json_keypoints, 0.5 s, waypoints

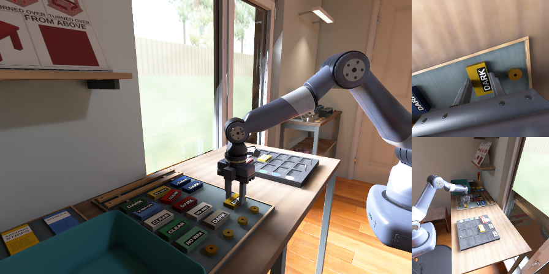R 560 280 28, 0 0 -100, -99 17 0, 40. Base. Camera 313 886 395, 49 -84 -24, -87 -50 -1
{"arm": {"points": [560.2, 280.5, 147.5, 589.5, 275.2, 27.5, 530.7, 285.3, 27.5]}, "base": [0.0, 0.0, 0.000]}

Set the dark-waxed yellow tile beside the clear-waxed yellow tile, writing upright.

{"arm": {"points": [560.1, 278.5, 158.5, 584.8, 274.0, 38.5, 535.5, 282.5, 38.5]}}
